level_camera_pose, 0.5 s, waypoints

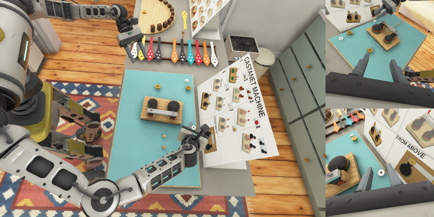R 203 687 283, 34 58 74, 91 0 -42, 36. L -61 595 583, 45 57 -68, -83 0 -55, 54. Base. Camera 745, 7 88 47, 100 -8 0
R551672321534558574591500458036 L485649396545557432417500445054 B500500500

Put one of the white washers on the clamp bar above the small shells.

R551679323534557574591499458025 L485649396545557431417500445054
